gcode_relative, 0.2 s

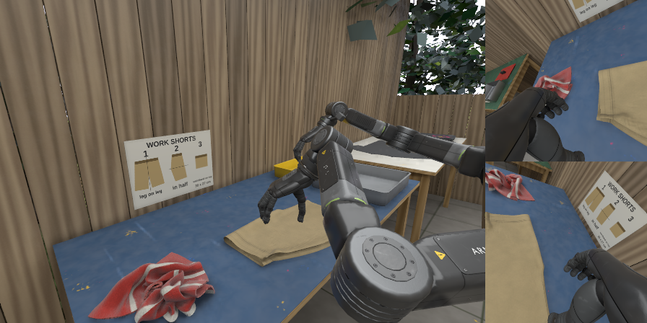R 617 -172 235, -5 7 -100, 82 58 0, 70, tips 15 4 124, 21 89 125, 4 89 125, -13 90 122, -28 92 108. L 527 238 183, 0 0 -100, -91 -42 0, 70, tips 15 -4 124, 21 -89 125, 4 -89 125, -13 -90 122, -28 -91 108. Base. Camera 267 761 491, 58 -77 -26, -81 -59 -3

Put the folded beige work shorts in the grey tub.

T1 G91 G1 X0.8 Y0.4 Z-0.4 A0.0 B0.0 C0.0 S70.0
T2 G91 G1 X0.8 Y0.4 Z-0.5 A0.0 B0.0 C0.0 S70.3
M100 (base) 3.5 -53.2 5.7
